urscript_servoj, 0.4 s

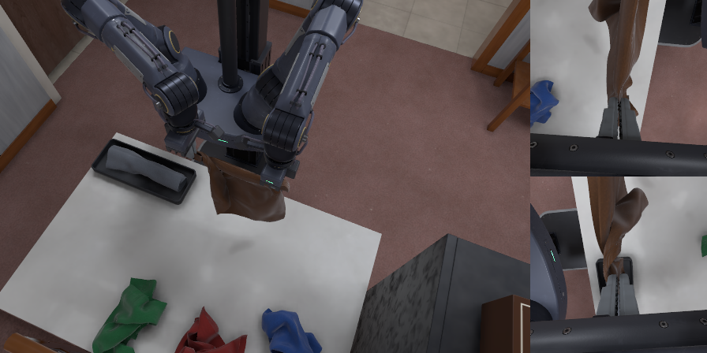R joints -27 38 32 81 -30 85 -26, 381 78 1113, 0 0 -100, 100 0 0, 3. L joints -23 2 -26 99 -19 78 -89, 380 308 1112, 0 0 -100, -100 0 0, 2. Torso joints 529. Base. Camera 799 403 1940, -45 -13 -88, -36 93 5
servoj([-0.4764, 0.6612, 0.5626, 1.4108, -0.5270, 1.4844, -0.4462]) # right
rq_move(249) # right
servoj([-0.4040, 0.0401, -0.4560, 1.7285, -0.3382, 1.3677, -1.5562]) # left
rq_move(249) # left
set_torso([0.529])
set_base([0.000, 0.000, 0.0000])

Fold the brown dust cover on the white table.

servoj([-0.4760, 0.6625, 0.5621, 1.4109, -0.5271, 1.4842, -0.4464]) # right
rq_move(205) # right
servoj([-0.4040, 0.0402, -0.4560, 1.7283, -0.3383, 1.3678, -1.5571]) # left
rq_move(255) # left
set_base([0.000, 0.000, 0.0002])
